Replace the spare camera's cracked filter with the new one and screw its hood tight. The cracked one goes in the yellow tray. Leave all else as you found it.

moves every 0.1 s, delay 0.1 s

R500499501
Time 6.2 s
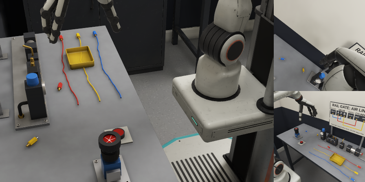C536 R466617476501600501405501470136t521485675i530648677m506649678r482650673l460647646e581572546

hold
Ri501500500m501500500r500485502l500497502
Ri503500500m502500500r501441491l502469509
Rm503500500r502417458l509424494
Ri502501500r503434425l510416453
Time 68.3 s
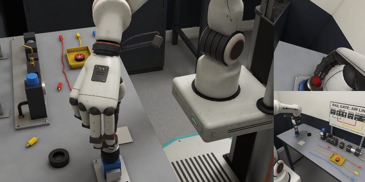C536 R482664429500600500479500402029t522540677i534592678m509590678r486561580l469559572e559572529

R500503501t502519495
Rm500492497
Rt502521494
hold
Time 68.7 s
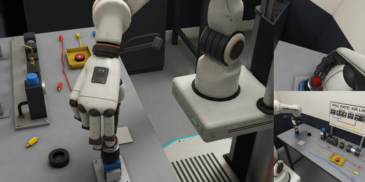C536 R482664429500600500479500402029t522540677i533591678m508589677r486561580l469559572e559572529

Rt502522494i499489497
Rt501511498i499494499m500496499
Rt500499500i499500500m500499500
Ri500501500m500501500
Rt500499500i500502500m500502500
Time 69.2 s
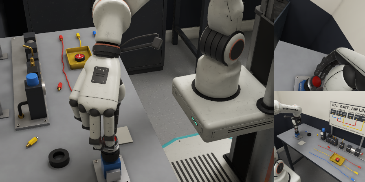C536 R482664429500600500479500402032t522537677i533592678m508589676r486561580l469559572e559572529

R500500501t500499500i500502500m500503501
R500499501500499500500t500498500i500503500m500504501
Rt500493499i500508500m500512501r500497504l501498503
Rt500490499i500512500m500518501r500496505l500498504
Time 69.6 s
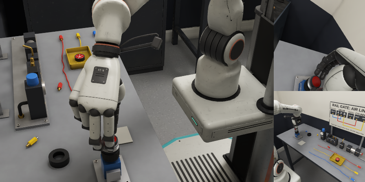C536 R482664429500600500479500402037t522536677i534595678m508593677r486561580l469559573e558572529

Ri500509500m500512501r500498509l501497508
R501499501m500504500r500499507l501499505
Rr500500506
Rl501500502
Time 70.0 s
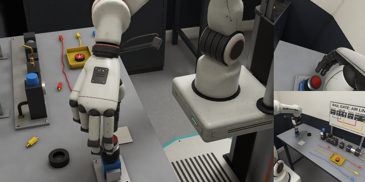C536 R482664429500600500479500402058t522527676i534606678m508607678r486557590l469556580e558572528

Rr500500503l500500502
Rl500500502
Rl500500502
Rr500500501
Rl501499502
hold
R501497502
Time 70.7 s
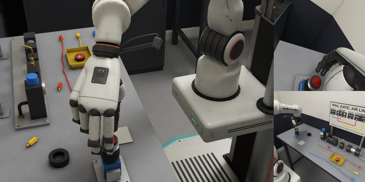C536 R482664429500600500479500402058t522526676i534606678m508606677r486557594l470555585e558572528

R500490502500496500500
R496483503500492500500
R484482506500488500500
R471486511500484499500
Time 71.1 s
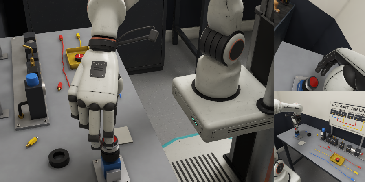C536 R480660430499600500488500401058t522526676i534606678m508606677r486557594l470555585e558572528

R460500515500482499500
R455516516500482499500
R456528515501482499500
R459534515501482500500
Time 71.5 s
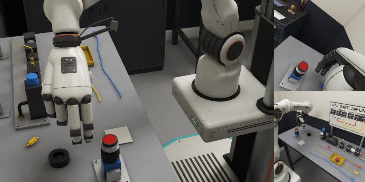C536 R463662435500600500515500401058t522526676i534606678m508606677r486557594l470555585e543577521

R465539513500482500500
R470540512500483500500
R480533508500483500500
R489522505500484500500
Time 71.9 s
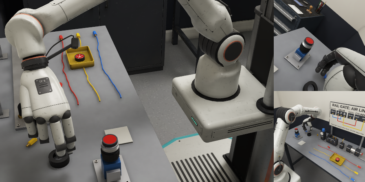C536 R448679441501600500541500409058t522526676i534606678m508606677r486557594l470555585e522588514

R495511502500490501500
R499503501
hold
hold
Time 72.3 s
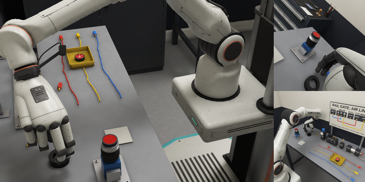C536 R446683441500600499552500415058t522526676i534606678m508606677r486557594l470555585e515595511

R501509501501500500500
R501519501
R501520500
R501513500
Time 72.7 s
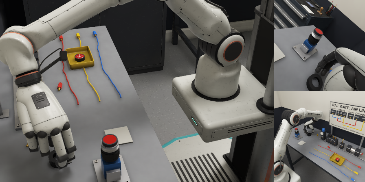C536 R446690441500600501553500415058t522526676i534606678m508606677r486557594l470555585e513596510

R501506501
hold
hold
hold
Rt500502500i500497500m501498500
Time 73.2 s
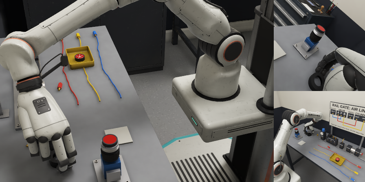C536 R446692441500600500552500415058t522526676i534606678m508606677r486557594l470555585e513596510

Rt500504500i500495500m501496500
Ri500495500m500496500
Rt499504500i500495500m500496500
Rm500496500
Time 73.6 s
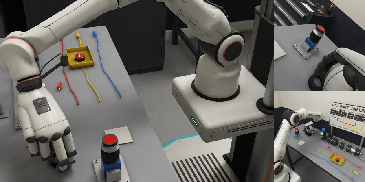C536 R446692441500600500552500415050t522530676i534601678m509602677r486557594l470555585e513596510

R500497501500499500500t500499500i500499500m500501500
R500490501500496500500t501511498i499494499m500496499r500500498l500501498
R501480500499493500500t502525495i499488497m499490497r500500496l501500496
R505467499500490500500t503534491i498483495m499485495r500500496l501501496
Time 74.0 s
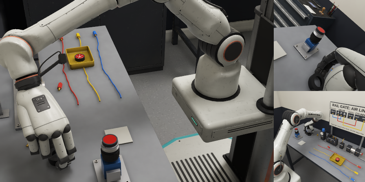C536 R446689441500600500556500417047t521532676i534599678m509600677r486557593l470556583e513597510

R509457498500487500500t503532491r500500496l501501496
R515452496500485499500i498482495m500484495r500500496l501501496
R521452494501484499500t503530492i498483496m500485496r500500496
R529456491501484499500t503529493m500486496r500501496l500501497
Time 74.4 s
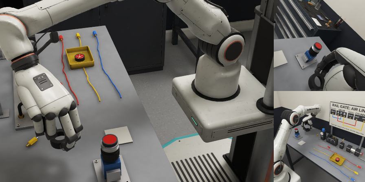C536 R451670439499600499572500431044t521533676i534598678m509599677r486557587l470557578e514596509

R534462489501485499500t503527493i498485496m500487496r500501496l500501497
R540469487501485499500t503523495i498487498m500489497r500501496l500501497
R544478486502485499500t502520496i498489498m500491498r499501496l500501497
R545493486502484499500t502518497m499492498r499501497
